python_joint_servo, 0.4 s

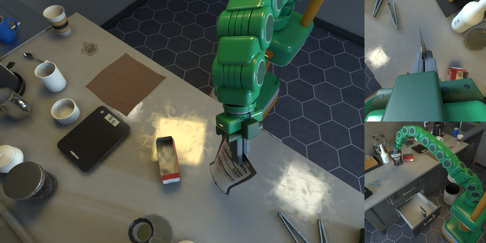R joints -33 18 13 4 8 27 -60, 884 286 1135, 34 43 -83, 90 -41 16, 7. Camera 1120 305 1674, -37 -31 -88, -63 78 -1
arm.servo_j([-0.571, 0.322, 0.226, 0.071, 0.143, 0.469, -1.048])
arm.gripper.move(0.007)

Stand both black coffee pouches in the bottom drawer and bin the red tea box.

arm.servo_j([-0.561, 0.250, 0.205, 0.175, 0.052, 0.398, -0.937])
arm.gripper.move(0.000)
